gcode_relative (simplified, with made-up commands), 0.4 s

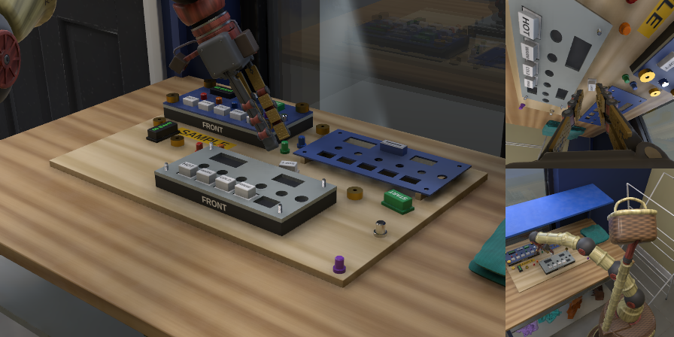R 675 404 82, 28 -37 -88, 72 69 -6, 27. Base. Camera -6 -603 589, 49 76 -42, 83 -55 -3

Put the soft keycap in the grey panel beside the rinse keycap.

G91 G1 X7.3 Y-4.5 Z-12.9 A1.1 B-1.4 C-3.2 S27.3
